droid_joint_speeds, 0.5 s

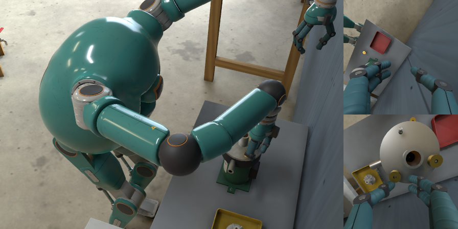R joints 121 56 -81 95 103 -89 -6, 524 -107 188, 1 -1 -100, 33 94 -1, 27, tips 0 -21 144, 12 23 147, -12 23 146. L joints 143 53 -96 54 -63 105 61, 600 202 374, 0 0 -100, 87 50 0, 41, tips 0 30 145, 12 -29 146, -12 -29 146. Torso joints 397. Base. Camera 521 -858 1098, -22 65 -73, 94 33 1

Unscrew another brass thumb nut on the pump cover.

[0.00, 0.06, -0.04, 0.06, 0.02, 0.03, 0.36, 0.76, 0.000, -0.011, 0.003, 0.000, 0.000, 0.000, 0.000, 0.000, 0.000, -0.01, 0.00, 0.00, 0.00, 0.00, -0.01, 0.00, 0.67, 0.000, 0.000, 0.000, 0.000, 0.000, 0.000, 0.000, 0.000, 0.000, 0.004, 0.000, 0.000, 0.000]
